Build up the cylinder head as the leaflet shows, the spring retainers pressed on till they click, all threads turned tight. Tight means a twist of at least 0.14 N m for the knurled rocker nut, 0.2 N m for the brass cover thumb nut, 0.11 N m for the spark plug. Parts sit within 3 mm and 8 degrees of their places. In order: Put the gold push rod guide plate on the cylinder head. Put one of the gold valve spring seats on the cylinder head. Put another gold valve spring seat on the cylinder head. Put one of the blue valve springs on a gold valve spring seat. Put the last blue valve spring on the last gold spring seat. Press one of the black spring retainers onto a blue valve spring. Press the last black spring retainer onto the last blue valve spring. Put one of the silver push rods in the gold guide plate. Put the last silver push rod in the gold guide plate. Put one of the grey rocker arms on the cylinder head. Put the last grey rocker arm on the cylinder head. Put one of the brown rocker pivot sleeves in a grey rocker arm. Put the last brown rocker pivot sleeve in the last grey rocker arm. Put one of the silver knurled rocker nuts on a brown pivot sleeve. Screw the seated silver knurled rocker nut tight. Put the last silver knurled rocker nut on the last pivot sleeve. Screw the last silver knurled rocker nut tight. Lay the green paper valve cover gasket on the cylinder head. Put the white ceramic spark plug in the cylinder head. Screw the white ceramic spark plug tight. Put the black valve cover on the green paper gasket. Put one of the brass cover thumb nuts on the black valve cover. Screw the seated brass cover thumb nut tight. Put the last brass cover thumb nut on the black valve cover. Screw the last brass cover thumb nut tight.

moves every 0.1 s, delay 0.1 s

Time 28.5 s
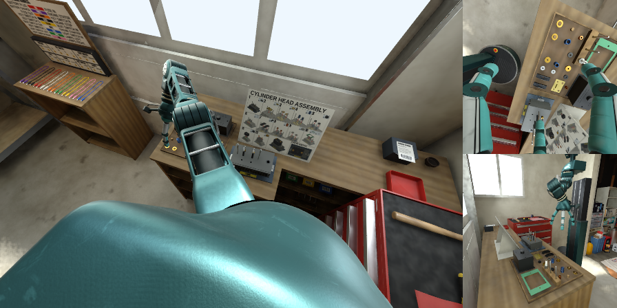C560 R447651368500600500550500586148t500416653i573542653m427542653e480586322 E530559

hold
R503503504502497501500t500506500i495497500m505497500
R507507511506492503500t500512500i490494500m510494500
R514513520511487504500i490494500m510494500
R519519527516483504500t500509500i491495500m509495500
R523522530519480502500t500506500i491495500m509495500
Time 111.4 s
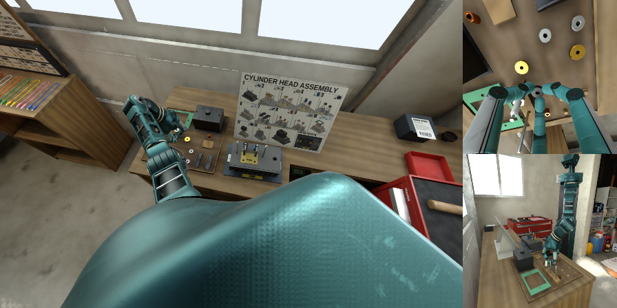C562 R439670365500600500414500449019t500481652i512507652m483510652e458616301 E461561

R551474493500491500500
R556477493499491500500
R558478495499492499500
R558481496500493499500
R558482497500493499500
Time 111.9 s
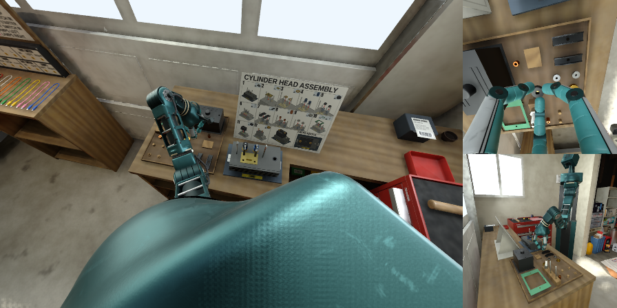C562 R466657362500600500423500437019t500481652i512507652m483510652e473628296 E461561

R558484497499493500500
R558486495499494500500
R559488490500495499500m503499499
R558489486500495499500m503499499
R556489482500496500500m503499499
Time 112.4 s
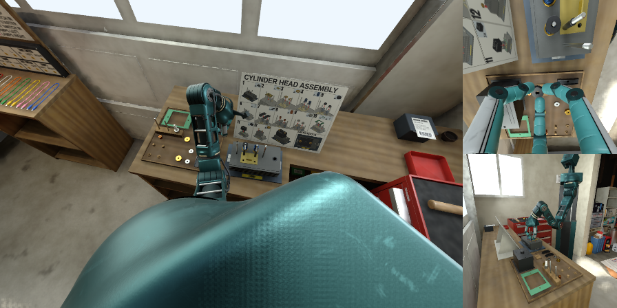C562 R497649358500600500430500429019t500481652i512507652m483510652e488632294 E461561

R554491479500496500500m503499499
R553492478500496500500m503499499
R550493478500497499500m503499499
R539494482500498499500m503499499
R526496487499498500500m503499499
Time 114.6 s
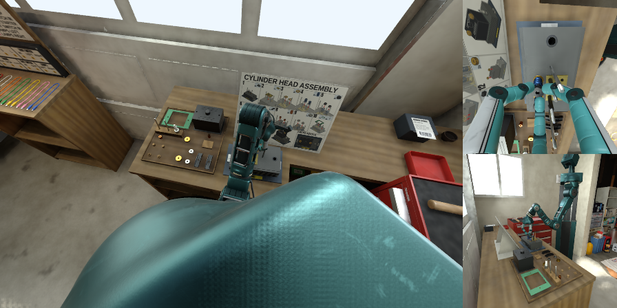C562 R530654344501600499436500423017t500481652i511506652m484509652e505639283 E461561

R500508500
hold
R499503501t500502499
hold
hold
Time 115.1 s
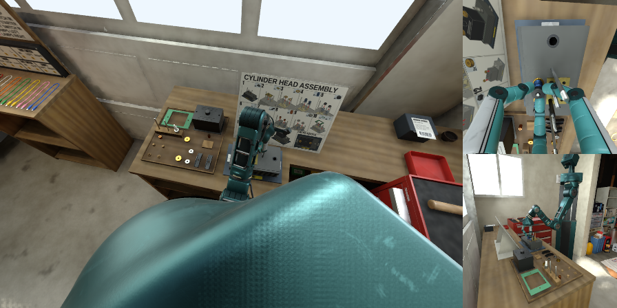C562 R530657344501600500436500423019t500481652i512507652m483510652e505640281 E461561

Rt500504498i495497497m505497498
Rt500511495i486492492m514492493
Rt500518491i478487485m522487487
Rt500522488i473484479m528484481
R499501500
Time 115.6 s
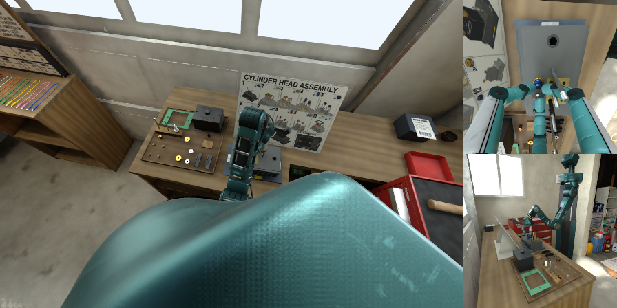C562 R530657344501600500436500423016t500482651i511506651m484509651e505640281 E461561

R499503500i474485480
R499504500
R499505500t500520489
R499506500
R499507500
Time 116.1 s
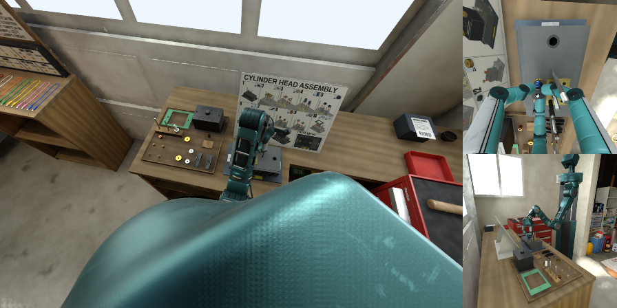C561 R530657345501600500436501423015t500483651i510506651m484509651e505641281 E461561

R499508500
R499509500
hold
hold
hold
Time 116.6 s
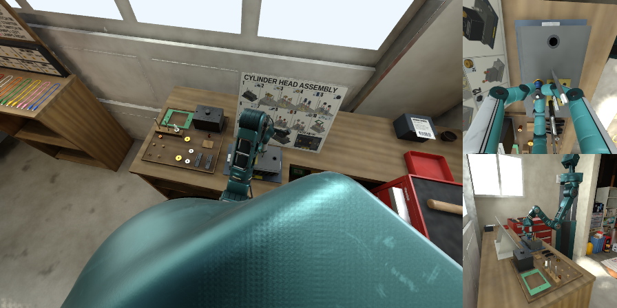C561 R530658345501600501436501423015t500483651i510506651m484509651e505641281 E461561

R500501502500500500500i474486481m527485482
hold
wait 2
R500500501
hold
Ri474486481m528485481
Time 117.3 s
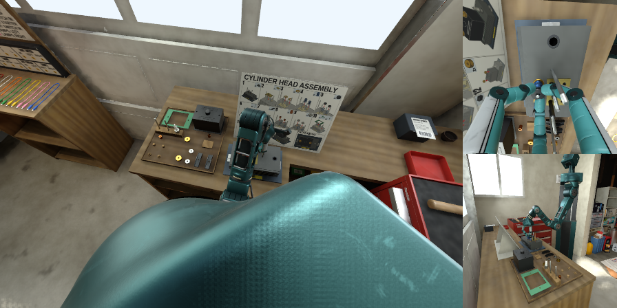C561 R530657345501600501436501423015t500483651i510506651m484509651e505641281 E461561

Ri474486481m528485481
R500500500i474487481m528485481
Ri474487481m528485481
Ri474487481m528485481
Ri474487481m528485481
Ri474487481m528485481
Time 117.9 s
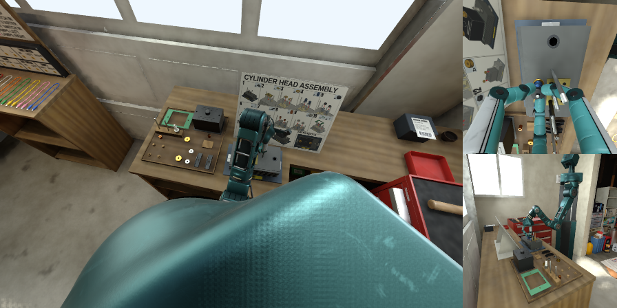C562 R530657344501600501436501423015t500483651i510506651m484509651e505641280 E461561

R500500500500500500500t500511495i485492491m517491491
Rt500501500i498499500m502499500
Rt500499500i501500500m499500500
Rt500499500i501501500m499501500
Rt500499499i501501499m499501499
Rt500499499
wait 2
R499498500t500501500
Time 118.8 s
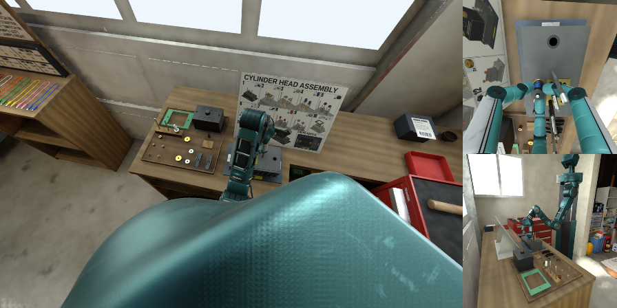C562 R530657344501600501436501423021t500480651i513507651m482511651e505641280 E461561

R499494501499500500500
R499487501
R499479500m501499500
R499473500i504502501m501500501
R500469500t500498501i505503501m500500501
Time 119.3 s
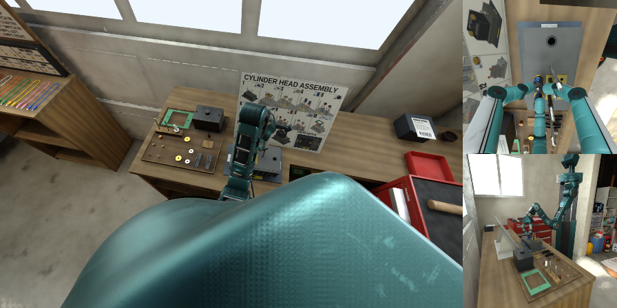C562 R530651344501600500436500423020t500481651i513507651m482510651e506639283 E461561

R494475503500499500500i506503501
R481488509500498500500t500498501m499501501
R464500516499496500500
R450507522499495500500
R442508526500495500500t500499500
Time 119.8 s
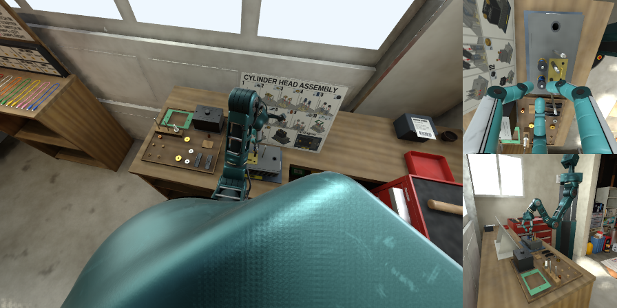C562 R519644349501600499439500420027t500479652i519511652m481511653e503635291 E461561

R440508527501495501500
R440506527501495501500
R440503527500496501500
R439501526500497500500
R438500525501498500500
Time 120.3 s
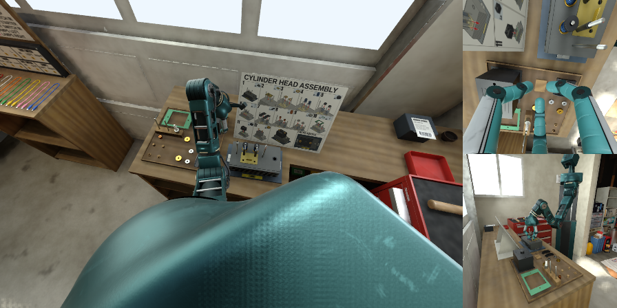C562 R488647363500600499446499416027t500478652i519511652m481511653e488631297 E461561

R437499524501498501500
R437498521
R436500518501498501500
R436502516501497500500
R436504513501497500500
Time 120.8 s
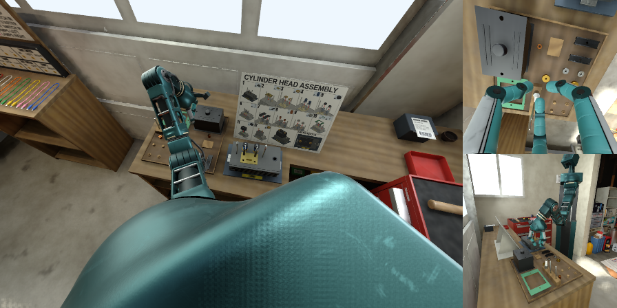C562 R455647375500600500449500414027t500478652i519511652m481511653e471619304 E461561

R437506510501497501500
R444507507501496501500
R458506505500497501500
R474504503500498501500
R489502502
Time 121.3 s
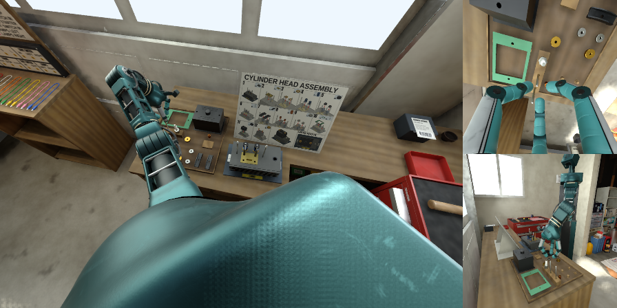C562 R427650379500600499454500411027t500478652i519511652m481511653e455603308 E461561

R498501501
hold
hold
hold
Rt500504501i496498501m505497500
hold
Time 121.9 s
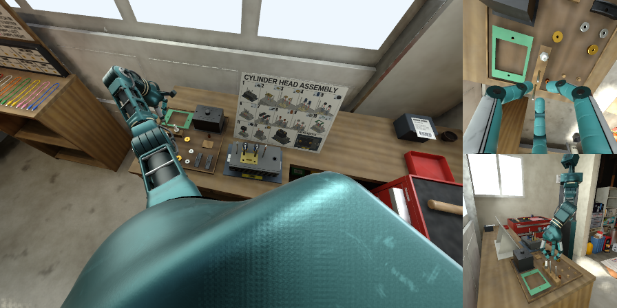C562 R425650379500600500455500411027t500478652i519511652m481511653e453601309 E461561

Rt500504500i496498500
Rt500504499i495497498m505497498
R501504501500500501500t500502500i498499500m501500500
R504512502498501504500
R506519503497501506500
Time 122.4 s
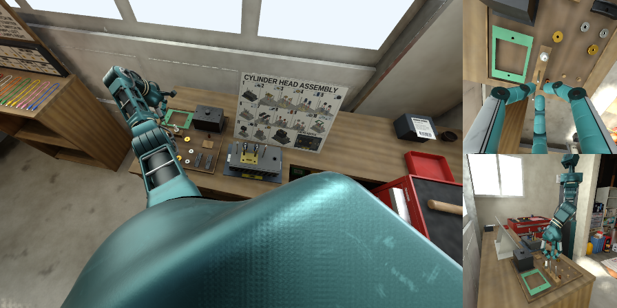C562 R425651379499600500455499411015t500484652i513508652m487507652e453601309 E461561

R505522502
R502519501
hold
R499502500
hold
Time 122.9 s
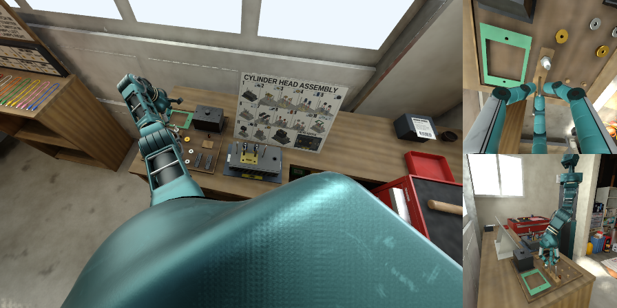C562 R427659380494600497454494411016t500484653i514508653m486508653e456603309 E461561

hold
hold
Rt500506500i495497500m505497500
hold
Rt500506500i495497500
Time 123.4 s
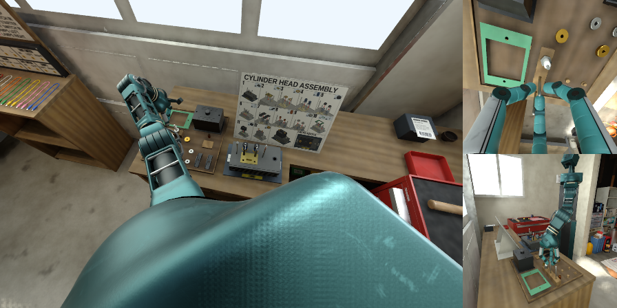C562 R427659380494600497454495411016t500484653i514508653m486508653e456603309 E461561

Rt500506499i494497499m505497499
Rt500506500i494497500m505497500
Rt500502499i497499499m502499499
Rt500504497i494496496m506496496
Rt500507495i490494493m510494493
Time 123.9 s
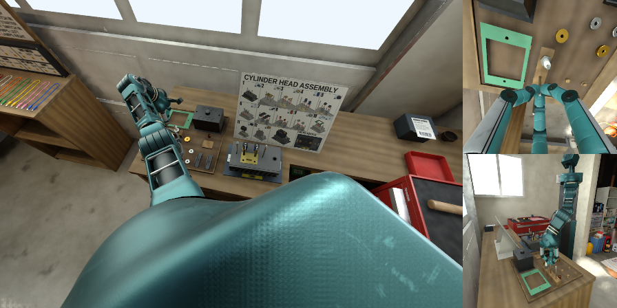C562 R427659380494600497454495411003t500491654i508505654m491505654e456603309 E461561

Ri491495494m509495494
hold
Rt500506497
hold
hold
R500498500
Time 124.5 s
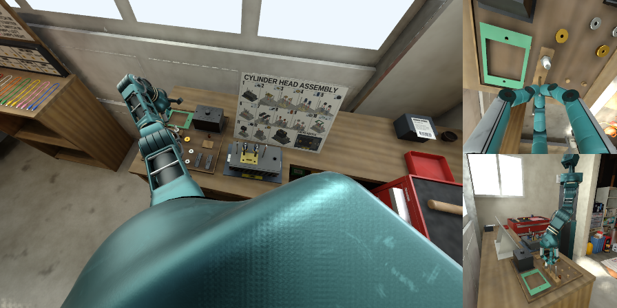C562 R427660380494600497454495411001t500491652i508504653m492505652e456603309 E461561

R500492500e500492500
R500483500e500483500
R500476500e500478500
R500474499e500478500
R500475500e500478500
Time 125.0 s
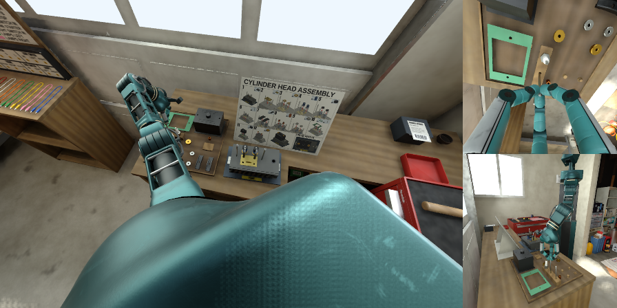C562 R427658380494600497454495411001t500491652i508504653m492505652e456604309 E461561

R500479500e500479500
R500488500e500482500
hold
hold
R500500500
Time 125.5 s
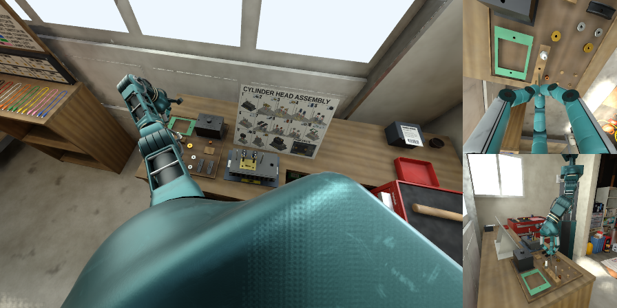C562 R427660380494600497454495411001t500491652i508504653m492505652e456603309 E461561

hold
hold
R510495492500502500500
R520491482500504500500
R531491472500505499500
R538490467500504499500
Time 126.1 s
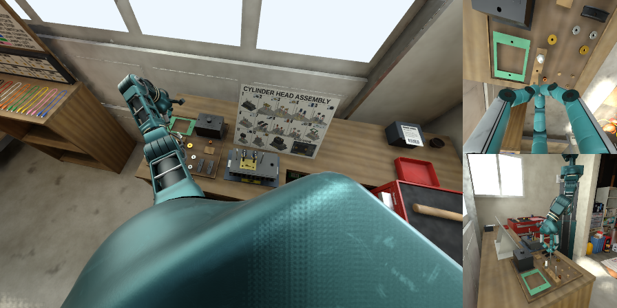C562 R431658377494600498452495413001t500491652i508504653m492505652e459610306 E461561

R543491464500503499500
R547493462500503498500
R551496461
R552498462499501498500
R554500464499501498500
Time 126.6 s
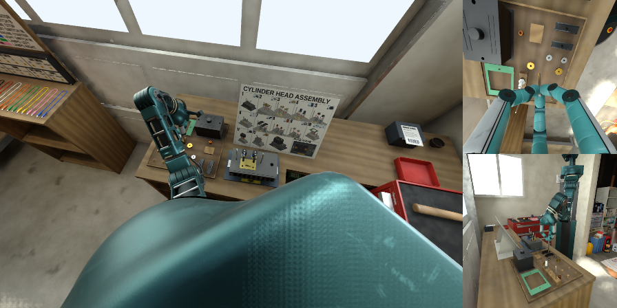C562 R453653358495600500446497416001t500491652i508504653m492505652e471630293 E461561

R556502466
R557503470499502498500
R558503473499504498500
R559502477500506498500
R560502480500508498500
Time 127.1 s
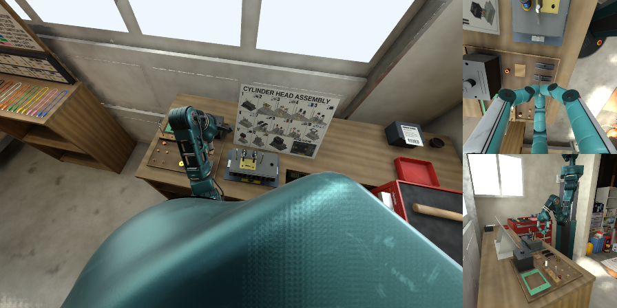C562 R482654342497600500444498417001t500491652i508504653m492505652e486641280 E461561

R558502484500510498500
R556501487499512499500
R546500490499512499500
R531500494500512499500
R516500497500508498500
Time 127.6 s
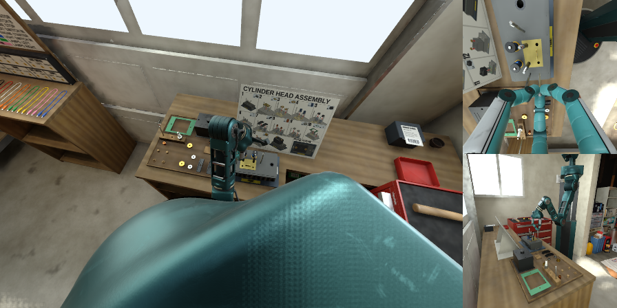C562 R511655333498600500429499429001t500491652i508504653m492505652e497644275 E461561

R505500499500504499500
hold
hold
hold
R501506502499500499500
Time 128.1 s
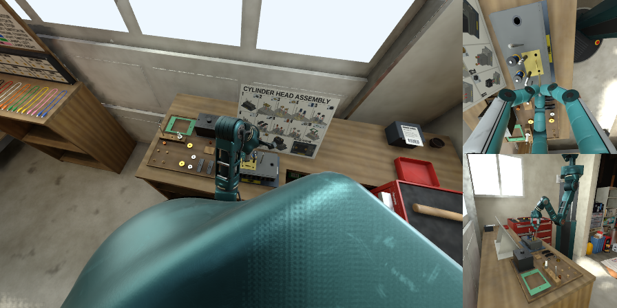C562 R515655333500600500424500435001t500491652i508504653m492505652e498644274 E461561

R501513503498500498500
R500517502
R500519500
R500523500
R500527500
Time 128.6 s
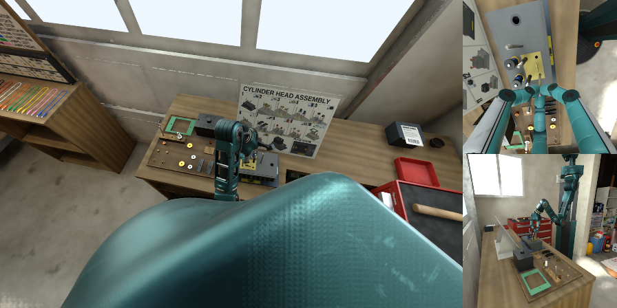C562 R516661333501600498424500435001t500491652i508504653m492505652e497645271 E461561

R500525499
R500520499
R500511500
R500504500
hold
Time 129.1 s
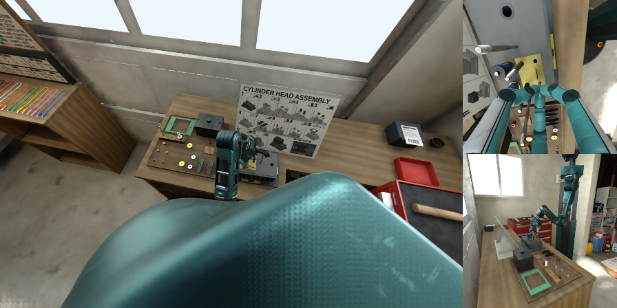C562 R516672333501600498424500435001t500491652i508504653m492505652e497647265 E461561

R500500500m507495496
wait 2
Rt500503499i495497498m504497498
Rt500499500i500500501m501500500
Ri501501500m499500500
Rt500498500m499501500
Rt500498500i502501499m498501500
Rt500497500i502501500m497502500
Rt500495500i505503500m495503500
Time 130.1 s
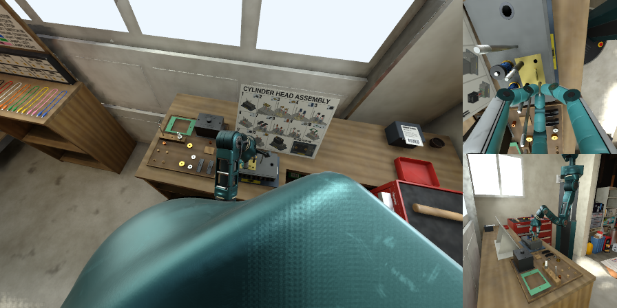C562 R516672333501600499424500435006t500488653i510506653m490506653e497647265 E461561

Rm497502500
hold
hold
R500494500
R500484500
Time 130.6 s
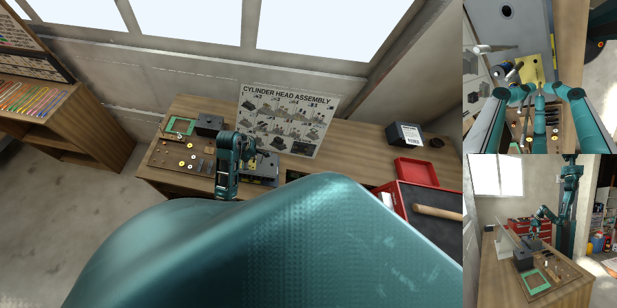C562 R516672333501600499424500435015t500484653i514508653m486508653e497647265 E461561

R499472501500499500500
R497464502500497500500
R488462507500492500500
R476468514499487500500
R464476521499483500500
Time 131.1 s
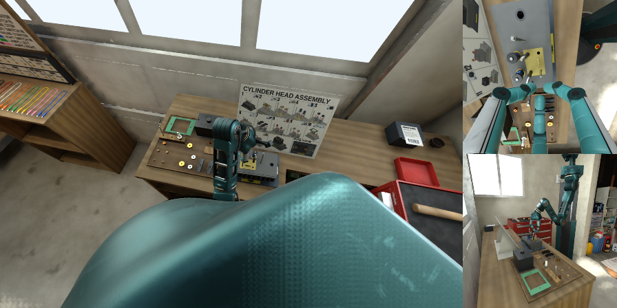C562 R512656335502600499429501429016t500484653i514508653m486508653e497644273 E461561

R455484525499481501500
R451490527500480501500
R449495527500481501500
R449498526500481501500
R448498525501482501500
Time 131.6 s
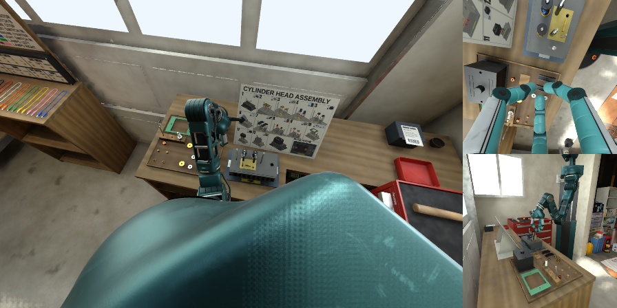C562 R488650348502600498457499410016t500484653i514508653m486508653e489638286 E461561

R447499525501483501500
R447500525501483501500
R447501525501484501500
R446502525501484501500
R445504524501485501500
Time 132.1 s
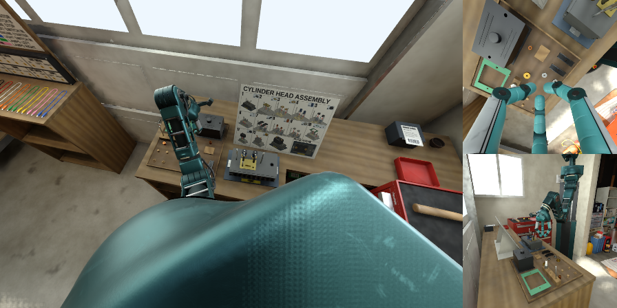C562 R460650362502600499487499401016t500484653i514508653m486508653e477631294 E461561

R445506524500485501500
R445508524500486501500
R445509524501487501500
R447511523501487501500
R450512522501487502500
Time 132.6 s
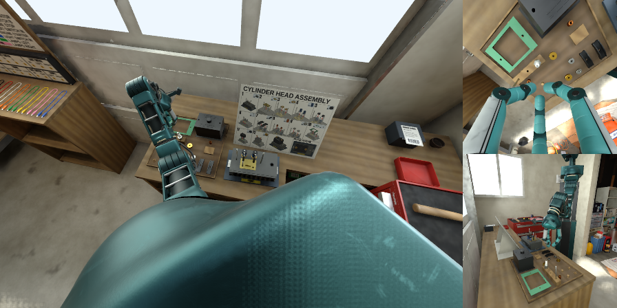C562 R431654374502600499513498401016t500484653i514508653m486508653e464619302 E461561

R457511519501488502500
R468509514501490501500
R481506509501493501500
R492503504
hold
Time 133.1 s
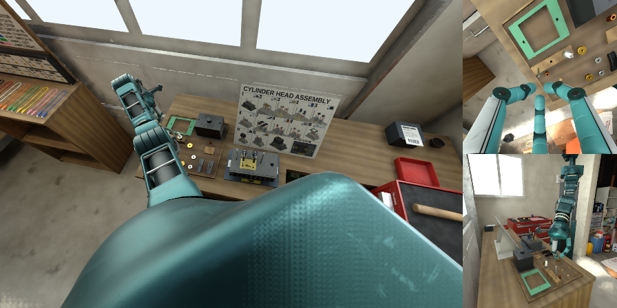C562 R414658381501600499531498405016t500484653i514508653m486508653e454601309 E461561

R501500501
hold
hold
hold
R500502500
R500508500e500509499
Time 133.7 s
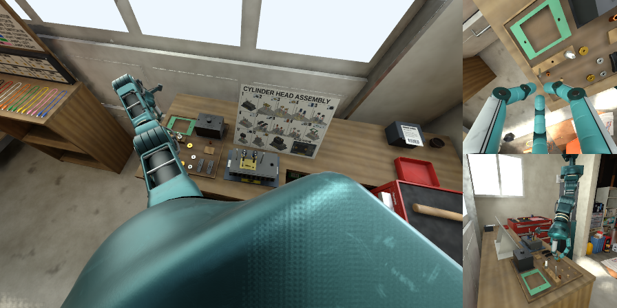C562 R414658382500600499531499405016t500484653i514508653m486508653e454601309 E461561

R500515500e500518499
R500519500e500521499
R500515501e500516499
R500507500e500507499
hold
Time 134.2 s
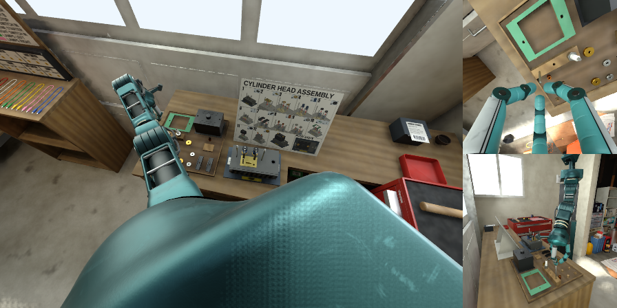C562 R414658382500600499531499405016t500484653i514508653m486508653e454600309 E461561

hold
hold
hold
hold
hold
hold
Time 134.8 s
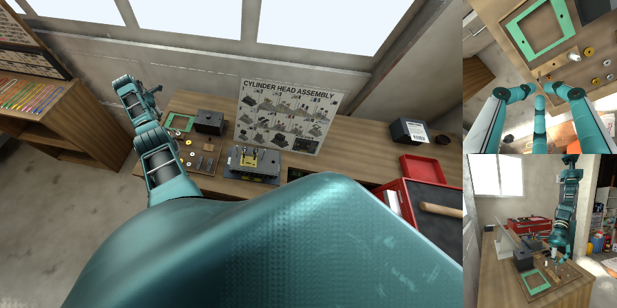C562 R414658382500600499531499405016t500484653i514508653m486508653e454601309 E461561

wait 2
R502508502499501503500
R504516503497501506500
R504521502
R502518501
R500511500
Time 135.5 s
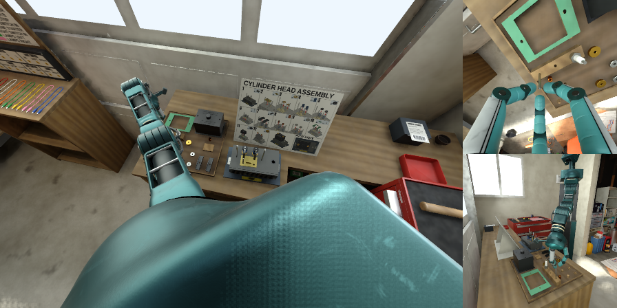C562 R415664382495600497530498405016t500484653i514508653m486508653e456601311 E461561

R500504500
hold
hold
R500500500
hold
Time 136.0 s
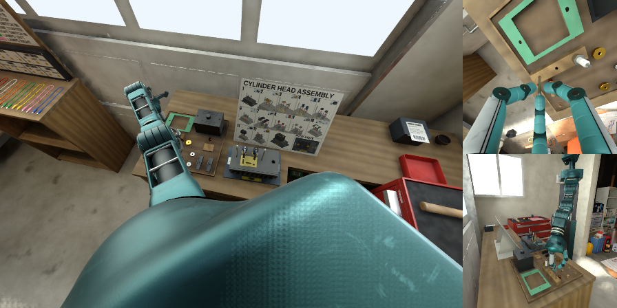C562 R415667382495600497530498405016t500484653i514508653m486508653e456600311 E461561

hold
Rt500503500i497498500m503498500
Rt500505500i495497500m505497500
Rt500505500
Rt500505500i494497500m505497500
Rt500505500i494497500m505497500
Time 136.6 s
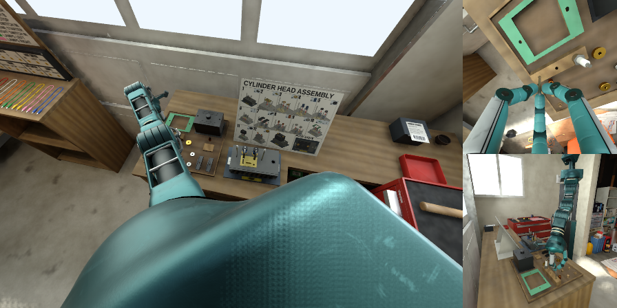C562 R415667382495600497530498405009t500487653i511507653m489506653e456600311 E461561

Rt500506499i494497499m505497499
Rt500503498i495497497m505497497
Rt500506496i491495493m509495494
Ri490494493m509495493
Rt500507496i491495494
